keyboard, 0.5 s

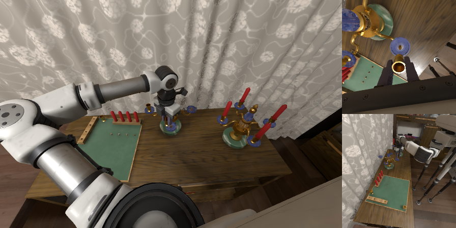R -18 443 375, -1 100 2, 72 2 -69, 26. Base. Camera 1443, 0 73 68, 100 0 0

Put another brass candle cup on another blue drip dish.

> d12 f5 w4 e1 x25
